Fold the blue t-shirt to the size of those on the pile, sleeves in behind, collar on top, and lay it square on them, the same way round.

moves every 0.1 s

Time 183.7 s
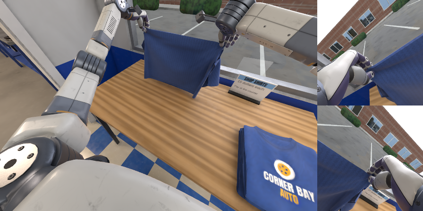C548 R580546390523590536549457576000t512551620i521556624m502558625r487552622l473554609e601526284 L486546450524590536451543424000t516455622i522440626m503443625r487447622l472446609e441551346 E524549

R517491504503500498500 L516491504503499498500
R514492503 L514492503
R512494502502500499500 L512494502502500499500
R509495501 L509495502
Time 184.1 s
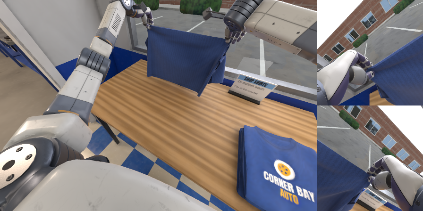C548 R585543391525589538548454575000t512551620i521556624m502558625r487552622l473554609e603525282 L492543451525589539452546425000t516455622i522440626m503443625r487447622l472446609e445549346 E524549

R507496501502500499500 L507497501501500499500
L504497501
hold
hold
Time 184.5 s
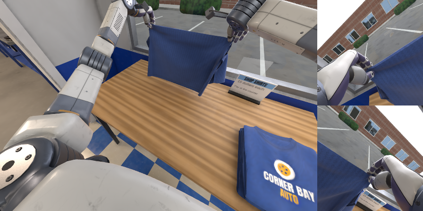C548 R587542392526588540548453574000t512551620i521556624m502558625r487552622l473554609e604525282 L494542452526588540453547426000t516455622i522440626m503443625r487447622l472446609e447549347 E524549

hold
R501500500
hold
hold
